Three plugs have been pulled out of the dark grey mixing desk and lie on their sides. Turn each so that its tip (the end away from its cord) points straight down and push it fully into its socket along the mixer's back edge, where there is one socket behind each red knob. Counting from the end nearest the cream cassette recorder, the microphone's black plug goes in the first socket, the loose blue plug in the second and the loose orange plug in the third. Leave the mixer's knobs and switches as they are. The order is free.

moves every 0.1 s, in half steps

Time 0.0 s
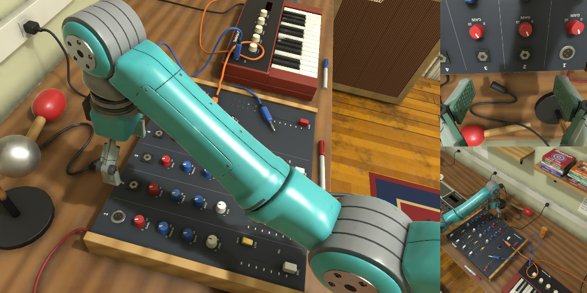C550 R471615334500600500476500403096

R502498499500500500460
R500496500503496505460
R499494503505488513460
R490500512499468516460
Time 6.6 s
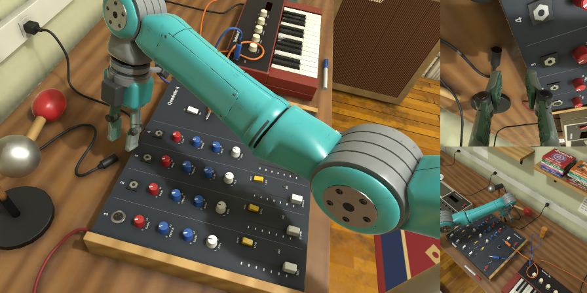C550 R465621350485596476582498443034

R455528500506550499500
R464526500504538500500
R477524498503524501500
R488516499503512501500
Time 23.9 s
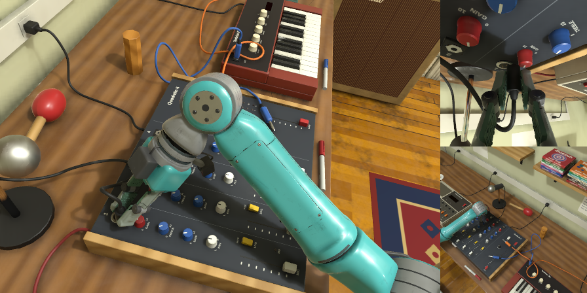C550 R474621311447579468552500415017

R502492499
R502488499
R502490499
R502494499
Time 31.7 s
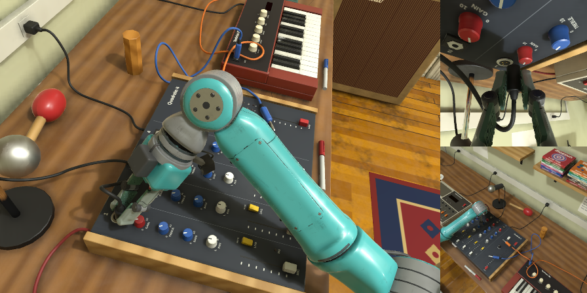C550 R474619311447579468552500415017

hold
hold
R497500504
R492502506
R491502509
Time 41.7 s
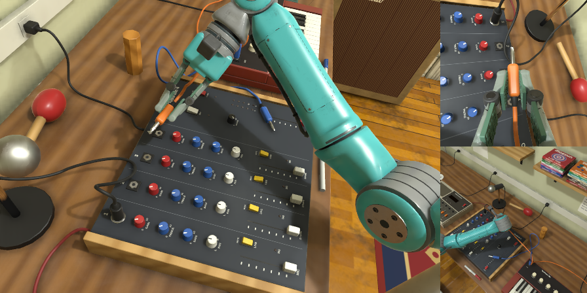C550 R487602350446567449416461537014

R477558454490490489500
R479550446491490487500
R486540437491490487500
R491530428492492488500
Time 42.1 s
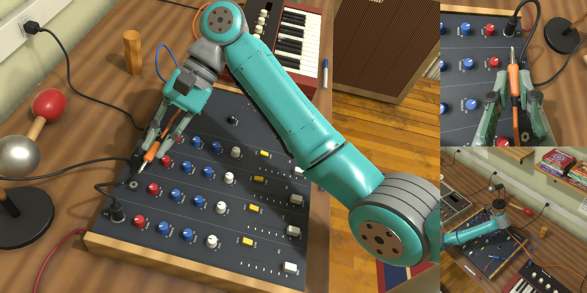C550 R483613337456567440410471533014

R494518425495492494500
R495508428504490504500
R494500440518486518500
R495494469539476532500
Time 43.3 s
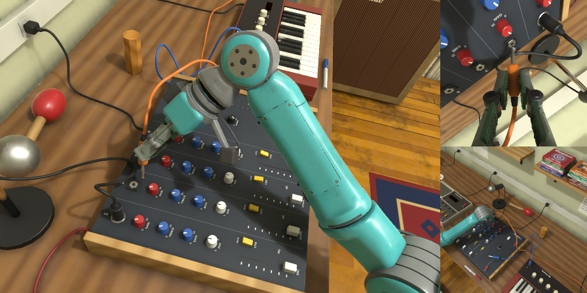C550 R481611336438577486455450426014

R501496538575460516500
R502496530566466511500
R503502523553474507500
R501504515538484503500
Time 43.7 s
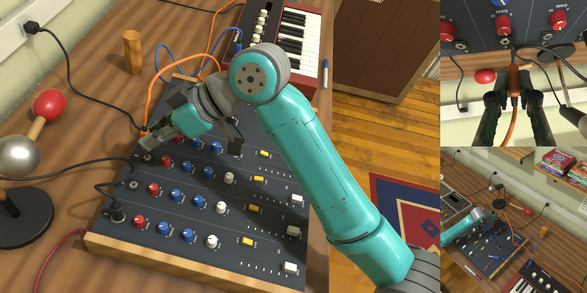C550 R481611343432573507482493402014

R502506508523490502500
R501504502
hold
R502496499
hold
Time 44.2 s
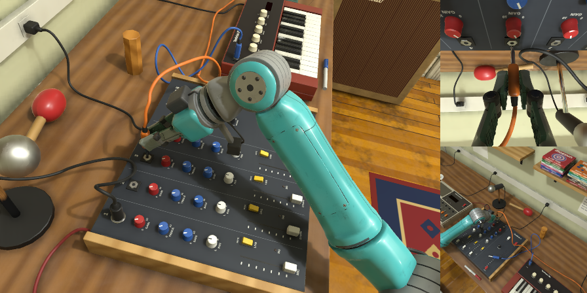C550 R481612344431572510485500401014

hold
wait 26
R502502499501500502500
R502506499502500504500
R502508499
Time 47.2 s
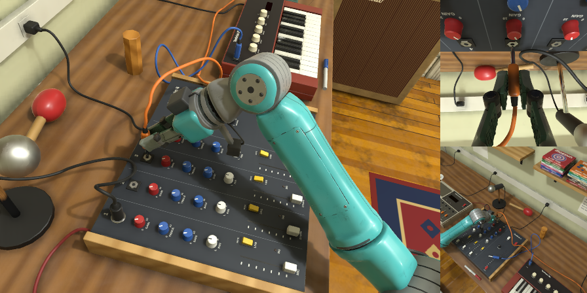C550 R481613344431572510485500401014

R502512499
R502518499
R502522499
R502522499
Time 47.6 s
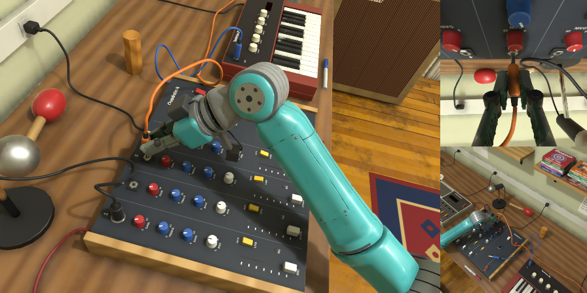C550 R481617344430571511485500401014

R502518499
R502510499
R502506499
R501504497
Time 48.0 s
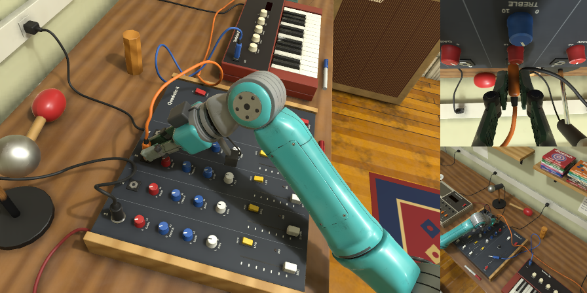C550 R481621344430571511485500401014

R501502497
hold
R502502499
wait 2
R502500499
hold
R502498499
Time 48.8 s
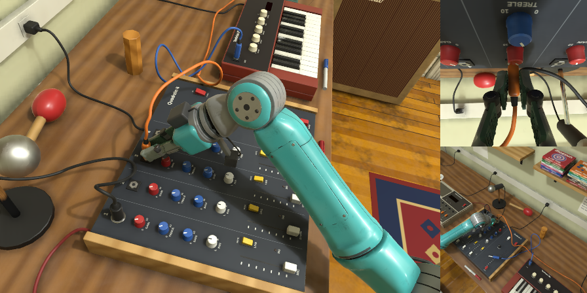C550 R481621344430571511485500401014

hold
R502498499
hold
R502496499
hold
R502494499
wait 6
R502496499
R502498499501500502513
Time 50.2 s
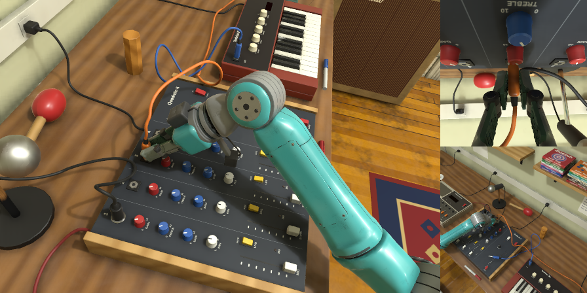C550 R481621344430571511485500401014

hold
hold
hold
R502500499
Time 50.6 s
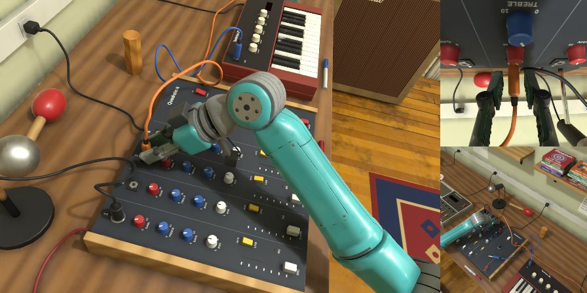C550 R481621344430571511485500401027

hold
hold
hold
R514490497
R531484495
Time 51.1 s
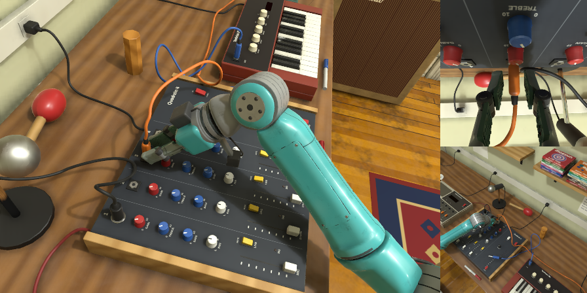C550 R483620344430571511485500401027

R550474497
R566464502499500498500
R582454512497508495500
R594450522493516490500
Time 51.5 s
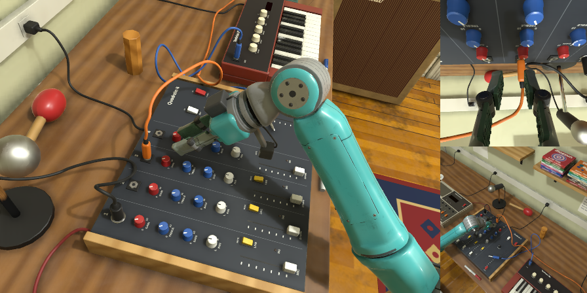C550 R498612345432572513481499402027

R595452537490528485500
R591458548487538479500
R586468555485546479500
R582476560485552479500
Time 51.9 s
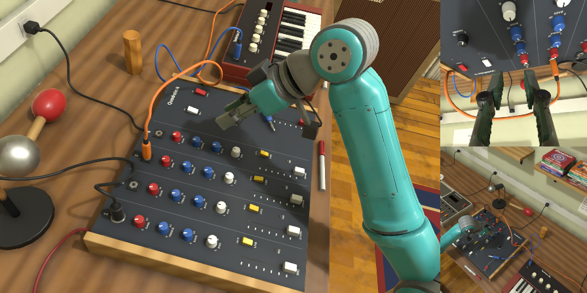C550 R517604356448582523452494412027

R578486561485558479500
R574496563485562479500
R571506565486564480500
R565516562488564481500
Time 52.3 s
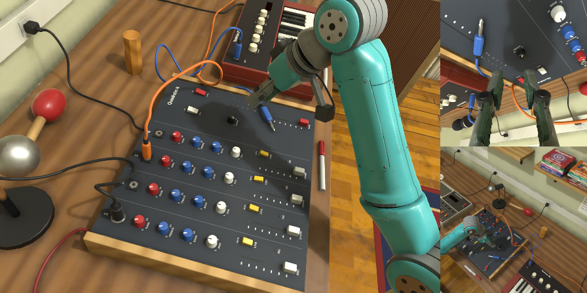C550 R533605370473591531418495444027

R554526553492558484500
R541534542494548487500
R525536528496530493500
R513532516501512497500
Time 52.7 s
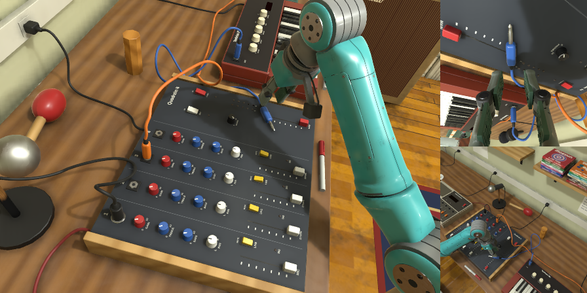C550 R540612378489594532405499469027

R505518506502504499500
hold
R502498499
hold
R502500499
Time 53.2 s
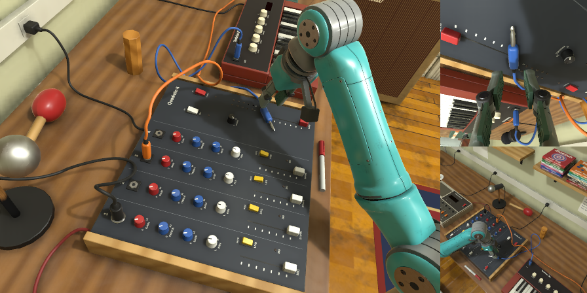C550 R540614379490594533404500471027

R500508500
R501518502
R501526502
R499530503
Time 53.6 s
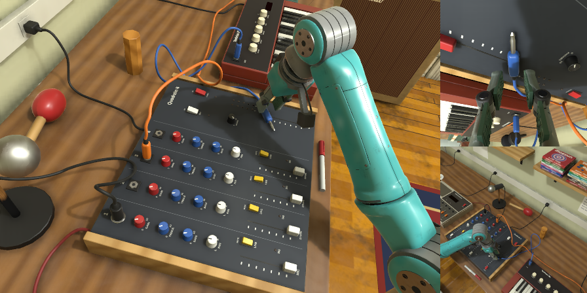C550 R540619379490594533404500471027

R499528503
R501522502
R503514501
R501508502
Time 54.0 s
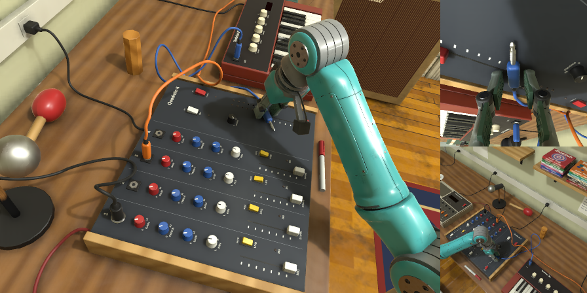C550 R540624380490594533404500471027

hold
hold
R502498499500500500490
R502498499500500500490
R502498499500500500490
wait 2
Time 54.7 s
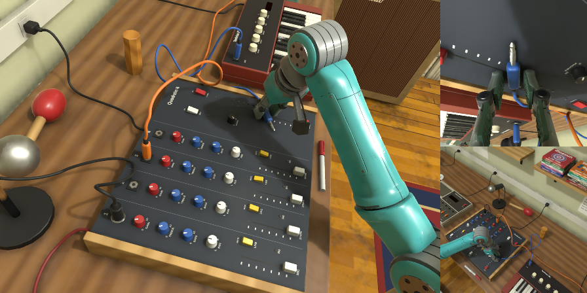C550 R540625380490594533404500471022

R502498499500500500478
hold
hold
hold
hold
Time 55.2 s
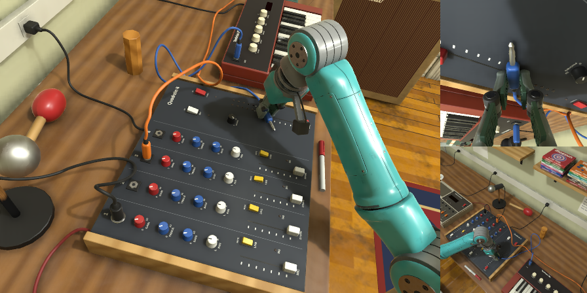C550 R540625380490594533404500471014

R494482501498506501500
R485468505496518502500
R470466511494538501500
R456472515493558499500
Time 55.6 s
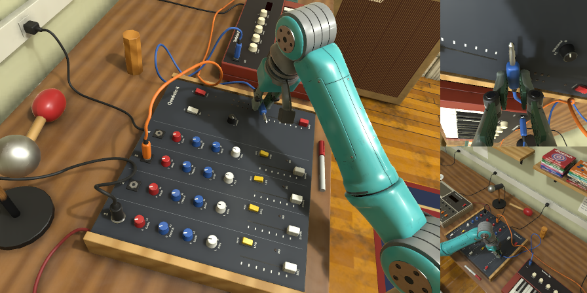C550 R535619382496595531400499492014

R445480519495574498500
R439490522496582497500
R441500521501578497500
R446508518507572496500
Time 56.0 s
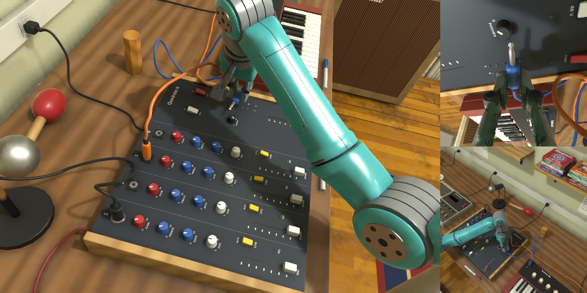C550 R522619387516595526413502549014

R457516513510556497500
R471522508508538498500
R484522504504520500500
R494516501
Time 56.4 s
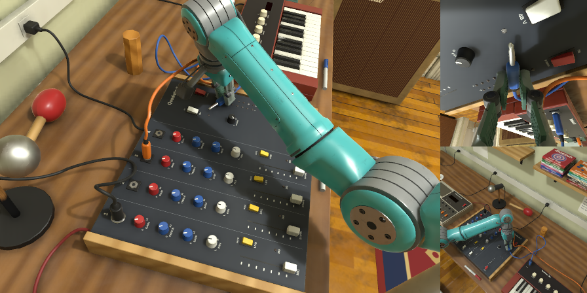C550 R516624389524594525428501569014

hold
R502500499501500502500
R502498499
hold
R502498499500500500510
